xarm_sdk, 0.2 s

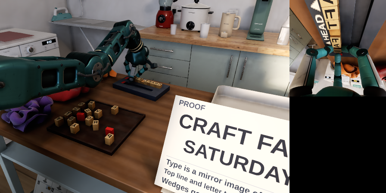R 762 87 41, 20 30 -93, -76 65 5, 18, tips 0 -20 153, 17 10 152, -11 6 150. Base. Camera 1 -355 406, 79 39 -47, 45 -89 2
arm.set_servo_cartesian([761.9, 86.5, 41.2, 177.2, 21.1, -131.4])
arm.set_gripper_position(106)
arm.move_thumb(0.0, -20.4, 152.6)
arm.move_index(16.9, 9.7, 152.2)
arm.move_middle(-11.0, 6.3, 149.6)
base.move(0.0, 0.0, 0.0)

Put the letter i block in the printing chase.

arm.set_servo_cartesian([762.5, 82.3, 40.4, 177.3, 21.0, -131.6])
arm.set_gripper_position(22)
arm.move_thumb(0.0, -15.4, 149.6)
arm.move_index(11.9, 6.3, 150.0)
arm.move_middle(-11.6, 6.6, 149.3)
base.move(0.2, 0.0, 0.0)
